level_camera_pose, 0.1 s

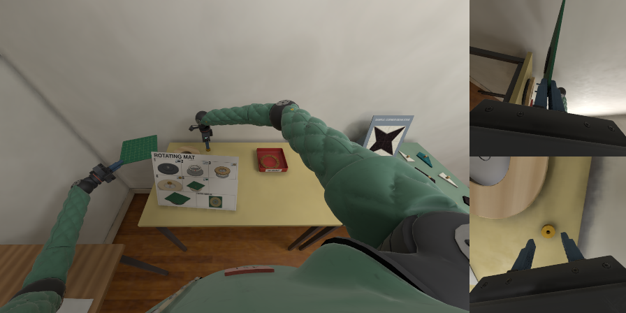R -185 754 778, 0 100 -1, -21 1 98, 52. L -671 727 589, 58 0 82, 0 -100 0, 5. Base. Head -14 48. Camera 814, 0 75 66, 100 -1 0
R454688445500600499479501598052 L332682397558500582500400500005 B500500500 E500500

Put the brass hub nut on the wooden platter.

R454692445500600500478500598052 L332682397558499582500400499000
